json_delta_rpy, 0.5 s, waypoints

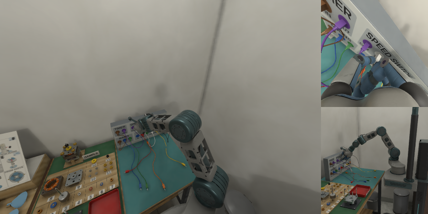R 685 7 183, 69 2 -72, 3 -100 0, 0, tips 0 -9 157, -23 0 94, 0 10 156, 17 0 122. Base. Camera 17 126 762, 79 -35 -51, -41 -91 0

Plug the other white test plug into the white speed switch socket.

{"arm": {"position": {"x": 13.6, "y": -0.7, "z": 0.8}, "rotation": {"roll": 0.4, "pitch": -0.5, "yaw": -0.7}, "grip": 0.12, "thumb": {"thumb_x": 0.0, "thumb_y": -10.4, "thumb_z": -1.1}, "index": {"index_x": -0.9, "index_y": 0.0, "index_z": 4.7}, "middle": {"middle_x": 0.0, "middle_y": 8.6, "middle_z": 0.3}, "ring": {"ring_x": 7.5, "ring_y": 0.0, "ring_z": -12.9}}}
